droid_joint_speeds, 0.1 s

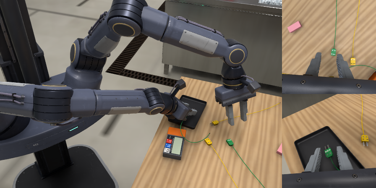R joints -36 90 41 59 139 -15 -24, 356 459 26, -2 81 -58, 100 3 0, 34. L joints -13 47 -74 78 50 58 100, 543 483 113, 31 5 -95, -27 -95 -14, 33. Torso joints 450. Camera 898 -120 726, -65 43 -63, 55 83 0

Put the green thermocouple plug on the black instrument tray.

[0.08, -0.38, 0.01, 0.31, 0.00, -0.09, 0.17, 0.69, 0.00, 0.00, 0.00, 0.00, 0.00, 0.00, 0.00, 0.70, 0.000]
